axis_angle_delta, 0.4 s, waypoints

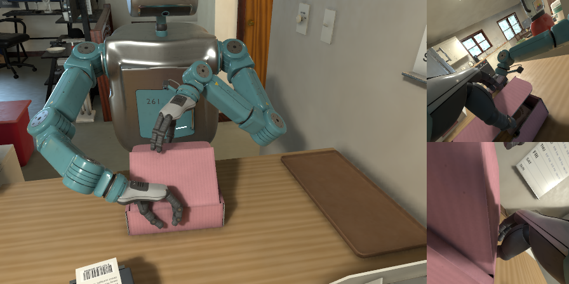R 617 -23 51, 9 35 -93, 3 94 35, 22, tips 15 28 124, 21 66 126, 4 65 125. L 455 -21 175, 24 -30 -92, -87 36 -34, 81, tips 15 2 124, 21 -94 125, 4 -94 125. Base. Camera 1239 -19 593, -87 15 -47, 16 99 1

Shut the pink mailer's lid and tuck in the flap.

right position: 0.0 0.0 0.0; gripper: 2.1; thumb: 0.0 0.0 0.0; index: 0.0 -0.1 -0.1; middle: 0.0 0.0 0.0
left position: 1.3 0.0 -2.6; rotation: -0.38 -0.88 0.30 1.5; gripper: 8.0; thumb: -0.1 -0.1 0.0; index: 0.0 0.1 0.0; middle: 0.0 0.0 0.0
